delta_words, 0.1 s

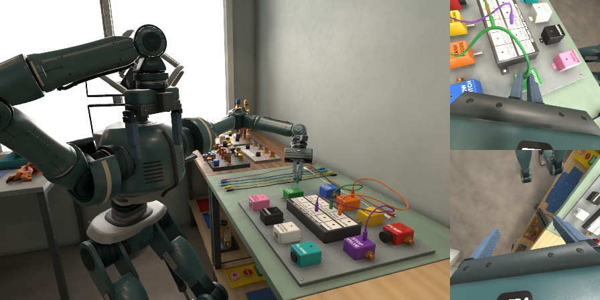R -149 152 591, 0 100 0, 55 0 83, 110. L 276 416 1056, -17 71 -68, -97 0 25, 10. Base. Camera 519, -1 27 96, 100 3 0

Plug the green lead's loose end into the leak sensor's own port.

R right 0 L down 4 away 2 tipaway 0 close 10 B500500500
